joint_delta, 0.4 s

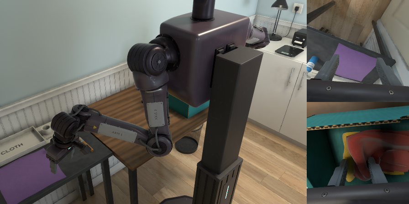R joints 1 71 -36 86 -42 -17 84, 382 -465 821, 20 0 -98, 0 100 0, 40. L joints -13 -3 49 124 64 -107 -87, 235 501 990, 27 10 -96, -35 94 -1, 72. Torso joints 870. Base. Camera -505 721 1720, 62 -56 -55, -67 -74 0

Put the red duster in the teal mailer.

R400676528662591541624460 L500500499500500500501500 B500500500
